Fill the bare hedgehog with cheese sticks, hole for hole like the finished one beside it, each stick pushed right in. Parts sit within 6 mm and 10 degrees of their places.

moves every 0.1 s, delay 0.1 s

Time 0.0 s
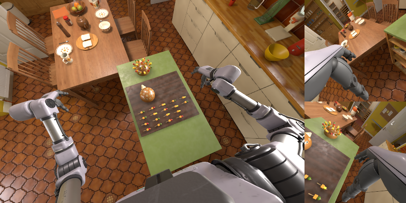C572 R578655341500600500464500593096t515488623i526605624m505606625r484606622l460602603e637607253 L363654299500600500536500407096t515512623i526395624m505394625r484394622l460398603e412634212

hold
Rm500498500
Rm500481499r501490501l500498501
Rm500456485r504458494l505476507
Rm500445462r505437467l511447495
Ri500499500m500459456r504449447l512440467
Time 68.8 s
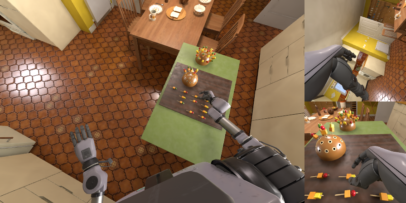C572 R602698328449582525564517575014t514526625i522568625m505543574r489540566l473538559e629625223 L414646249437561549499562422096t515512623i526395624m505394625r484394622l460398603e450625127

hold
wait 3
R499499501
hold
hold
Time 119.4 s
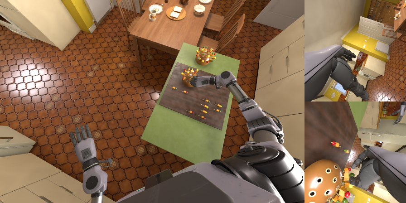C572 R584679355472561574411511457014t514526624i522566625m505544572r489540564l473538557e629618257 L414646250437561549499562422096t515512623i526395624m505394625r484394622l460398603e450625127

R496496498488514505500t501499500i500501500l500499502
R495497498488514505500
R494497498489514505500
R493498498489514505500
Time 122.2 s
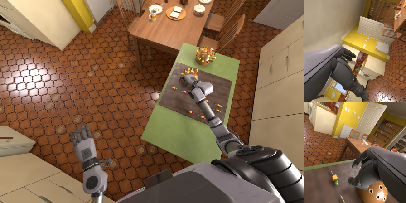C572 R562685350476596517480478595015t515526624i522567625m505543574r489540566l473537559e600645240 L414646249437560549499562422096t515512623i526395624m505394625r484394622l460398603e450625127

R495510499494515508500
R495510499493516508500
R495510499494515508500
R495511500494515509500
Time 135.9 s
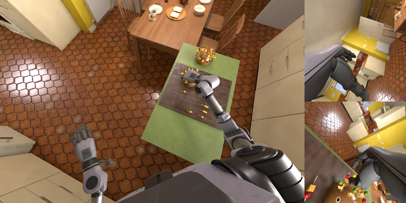C572 R568675353508592537419484556015t515526624i522568625m505543574r489540566l473538560e610639246 L414646249437560549499562422096t515512623i526395624m505394625r484394622l460398603e450625127

R502502498492514510500
R503503497493514510500
R503505496493514509500
R503506495493514509500
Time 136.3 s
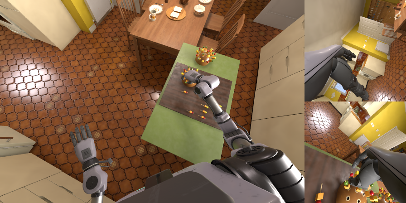C572 R568676351501597526435481574015t515526624i522568625m505543574r489540566l473538560e610639245 L414646250437560549499562422096t515512623i526395624m505394625r484394622l460398603e450625127

R503506495493514509500
R503507493493514509500
R504509492493515509500
R504509491493515509500
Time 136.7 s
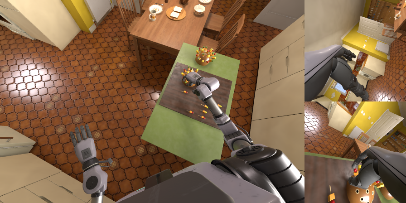C572 R569679348492598516456482588015t515526624i522568625m505543574r489540566l473538560e610639242 L414646250437561549499562422096t515512623i526395624m505394625r484394622l460398603e450625127

R505510490493514509500
R505510490494515510500
R506510490495515510500
R507511489495515509500
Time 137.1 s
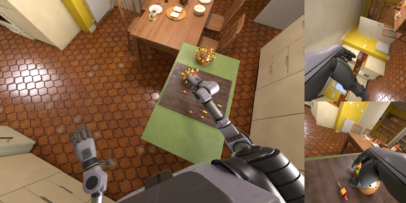C572 R571684344480598509479486597015t515526624i522568625m505543574r489540566l473538560e612639238 L414646250437561549499562422096t515512623i526395624m505394625r484394622l460398603e450625127

R507512490495515509500
R507512492495515510500
R507513494495515510500
R507513497494515509500
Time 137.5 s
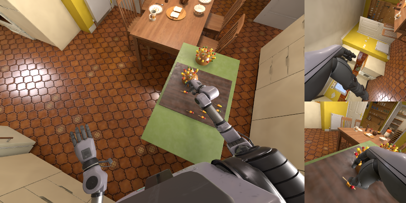C572 R574689340468594508503493600015t515526624i522568625m505543574r489540566l473538560e613639233 L414646249437561549499562422096t515512623i526395624m505394625r484394622l460398603e450625127

R507514498494516509500
R506512499495516508500
R506512499495517508500
R505511500495517508500
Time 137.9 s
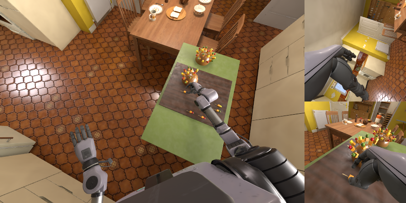C572 R576694339458590509527503596015t515526624i522568625m505543574r489540566l473538560e610641232 L414646249437561549499562422096t515512623i526395624m505394625r484394622l460398603e450625127

R505509500496517508500
R505507499497516508500
R505506498498516509500
R504504499499514508500
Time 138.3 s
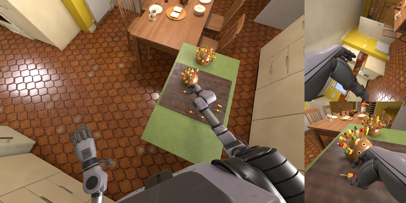C572 R578698339449585516549513586015t515526624i522568625m505543574r489540566l473538560e608642230 L414646249437560549499562422096t515512623i526395624m505394625r484394622l460398603e450625127

R502502500499508505500
hold
R500500500500501500500
hold
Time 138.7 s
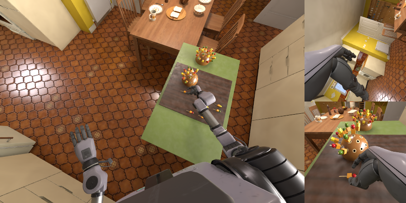C572 R579698339446582520557518580015t515526624i522568625m505543574r489540566l473538560e608642229 L414646250437560549499562422096t515512623i526395624m505394625r484394622l460398603e450625127

hold
R498507501500498499500
R497514501
R495515501500499500500
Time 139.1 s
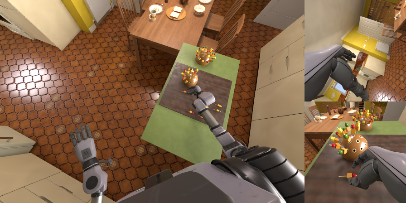C572 R578700339446582520556517581015t515526624i522568625m505543574r489540566l473538560e605643230 L414646250437561549499562422096t515512623i526395624m505394625r484394622l460398603e450625127

R495513502t500502500i500499500
R497507502t500505500i499496500
R499504500
Rt500504500i499495500
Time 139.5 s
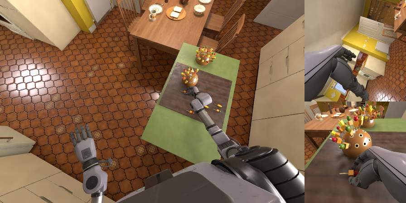C572 R577705340446582520556517581011t515529624i522565626m505543574r489540566l473538560e602645230 L414646250437560549499562422096t515512623i526395624m505394625r484394622l460398603e450625127

R500502500t500504500i499495500
Ri499495500
R500501500t500504500i499495500
Rt501504499i500496499
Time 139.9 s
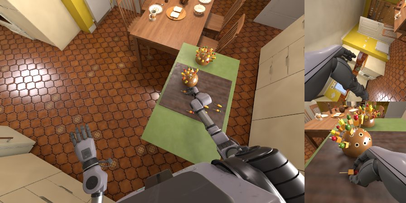C572 R577706340446582520556517581005t515532624i522560626m505543574r489540566l473538560e602645231 L414646250437560549499562422096t515512623i526395624m505394625r484394622l460398603e450625127

R500499500t502514495i499486494m500500498r500500498l500500498
R500495500t503523491i498478489m500500497r500500497
R501490500500498499500t503525490i498476488m500500497l500500497
R509483503500493497500t504525490m500500497r500500497
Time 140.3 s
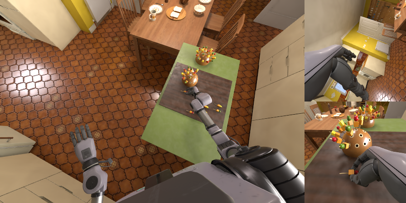C572 R577703340446582519555517582000t513535623i521557625m505543571r489540563l473538557e603644230 L414646249437560549499562422096t515512623i526395624m505394625r484394622l460398603e450625127

R517476507500487495500i498477489m500500497r500500497l500500498
R522469511500484492500t507524490m500500497l500500498
R524467514499484490500m500500497r500500497l500500498
R525469518498486488500
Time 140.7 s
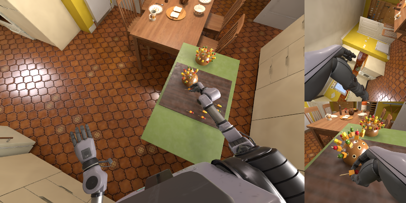C572 R586692343453588508538512592000t512536623i521557625m505543568r489540560l473538555e618635237 L414646249437561549499562422096t515512623i526395624m505394625r484394622l460398603e450625127

R526471523497488486500i498476488m500500497r500501497l500501498
R525475527498488485500
R524479530499487486500
R523485532499486487500t508523490m500501498r500501499l500501498
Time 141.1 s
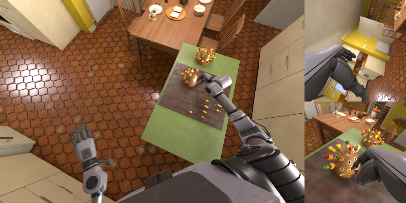C572 R597681354472596498522509597000t512536623i521557625m505543565r488541557l473539553e623627251 L414646249437561549499562422096t515512623i526395624m505394625r484394622l460398603e450625127

R523490534500485488500
R521496535501484490500
R517501534502483492500m500501499r500501499l500501499
R513505534504482493500
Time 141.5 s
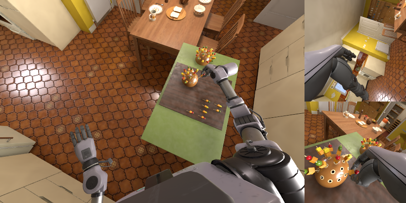C572 R607679369487599494499506600000t513536623i521558625m505545563r488542556l472540551e616627266 L414646249437560549499562422096t515512623i526395624m505394625r484394622l460398603e450625127

R508508532505482494500
R501513529505482495500
R495514526506482496500
R492514521507483496500
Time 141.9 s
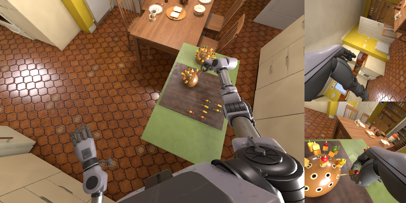C572 R608684382495600499473500596000t513536623i521558625m505545563r488543556l472540551e604624281 L414646250437560549499562422096t515512623i526395624m505394625r484394622l460398603e450625127

R492513517507484496500t508523490
R494508509504490497500
R498503503
hold
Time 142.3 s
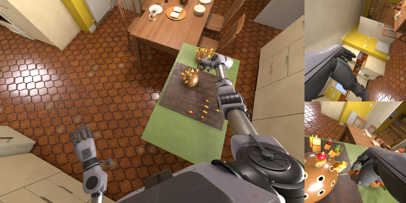C572 R606687387498600505458495591001t513536623i521558625m505545563r488543556l472540551e598621288 L414646249437560549499562422096t515512623i526395624m505394625r484394622l460398603e450625127

R501500500500500500500
hold
hold
R499500500502503502500
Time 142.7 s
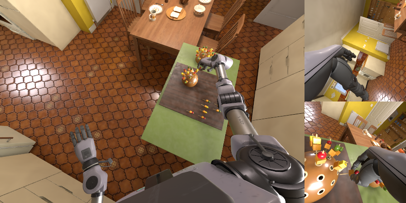C572 R606687387498600505458495591001t514536623i521558625m505545563r488543556l472540551e598620289 L414646249437560549499562422096t515512623i526395624m505394625r484394622l460398603e450625127

R498500500503506504500
R497502499502505503500
R497502499
R496503497t508524491
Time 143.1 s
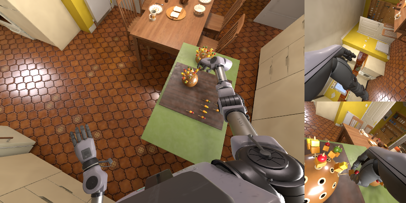C572 R605688387495600508464491593001t514536623i521558625m505545563r488543556l472540551e599623285 L414646250437560549499562422096t515512623i526395624m505394625r484394622l460398603e450625127

R497504496
R498503497
hold
hold
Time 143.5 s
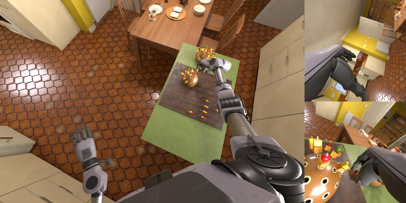C572 R604688386495600508464491593001t514536624i521558625m505545563r488543556l472540551e599624284 L414646250437561549499562422096t515512623i526395624m505394625r484394622l460398603e450625127

hold
R498503498
R496504497
R495506495
R494508493
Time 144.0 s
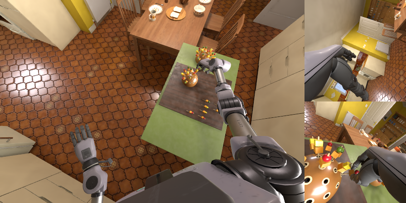C572 R604689386495600508464491593001t513536624i521558625m505545563r488543556l472540551e600625283 L414646250437561549499562422096t515512623i526395624m505394625r484394622l460398603e450625127

R492510492
R491511491
R493509493
Rt510523490
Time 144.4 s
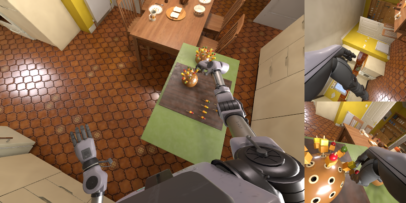C572 R599689383495600509463490592000t513536623i521558625m505545563r488543556l472540551e597626279 L412645247437561548500562422096t515512623i526395624m505394625r484394622l460398603e448623124

hold
hold
R496505496t505512496i499487495
R497503497t499500500i500499500
R499502499t500499500i500501500
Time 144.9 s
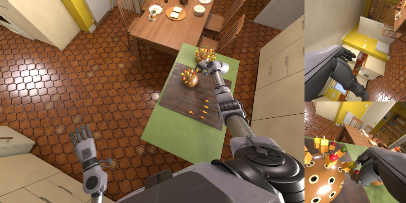C572 R598689383495600508463491592001t512536623i522559625m505545563r488543556l472540551e597625279 L412645247437561548500562422096t515512623i526395624m505394625r484394622l460398603e448623124

R500500500
R501498501t501499500i500500499
R501498502t501499500
R501495501t501495500i500504500m500500501
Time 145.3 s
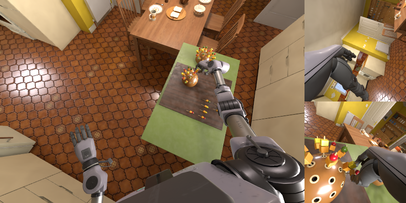C572 R602690384495600508464491593004t512534624i522561625m505545563r488543556l472540551e600626282 L414646249437560549499562422096t515512623i526395624m505394625r484394622l460398603e450625127

R502492501t502493500i501505500m500499505r500498505l500499504
R503488500t502494500m500499506r500499505l501497505
R504485499500501500500t501497500i500501500m500500506r500500506l501498506
R510482493500507503500t501500501m500500506r500499506l500499505
